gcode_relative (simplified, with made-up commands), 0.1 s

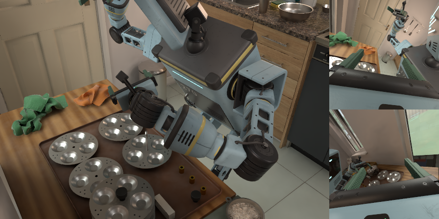R 346 -355 435, 83 56 -8, 54 -83 -18, 110. L 466 32 296, -34 -93 -15, -92 29 28, 110. Base. Camera 911 746 796, -52 -62 -59, -77 64 0

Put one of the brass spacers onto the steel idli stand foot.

T1 G91 G1 X5.7 Y-4.4 Z-3.1 A0.3 B0.3 C0.2 S110.0
